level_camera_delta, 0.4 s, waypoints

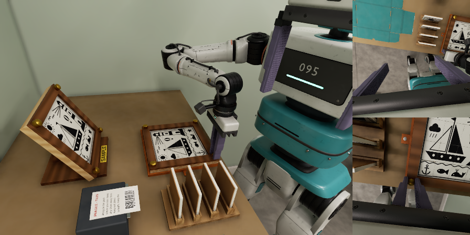R 158 484 546, 0 100 0, -24 0 97, 19. L 220 154 314, 0 100 0, -52 0 86, 128. Base. Camera 1391, 2 53 85, 100 -5 0

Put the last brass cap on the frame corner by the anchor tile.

R500500500500500500515 B500500500
